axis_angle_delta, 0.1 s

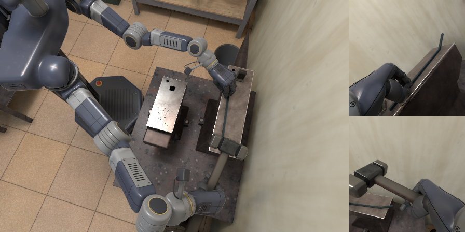R 567 -597 1014, 30 53 -79, 89 -45 4, 0, tips 10 44 117, 22 25 112, 6 41 75, -10 39 70, -23 38 65. L 699 -251 848, 31 -40 -86, -57 65 -50, 0, tips 12 -45 118, 23 -50 125, 3 -51 122, -12 -48 121, -28 -49 110. Camera 447 -604 1646, 3 32 -95, 100 -8 0

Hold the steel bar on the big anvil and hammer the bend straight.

right position: 0.0 0.3 0.9; rotation: 0.95 -0.30 -0.01 3.4; thumb: 0.1 0.8 -0.2; index: 0.4 -1.3 -1.1; middle: 0.0 0.0 -0.4; ring: 0.1 0.0 -0.5; little: 0.2 0.1 -0.6
left position: -0.1 0.1 -2.9; rotation: 0.42 0.90 -0.11 2.7; thumb: -0.2 0.2 0.1; index: -0.1 0.2 0.0; middle: 0.0 -0.1 0.2; ring: 0.0 -0.1 0.0; little: 0.0 0.0 0.0
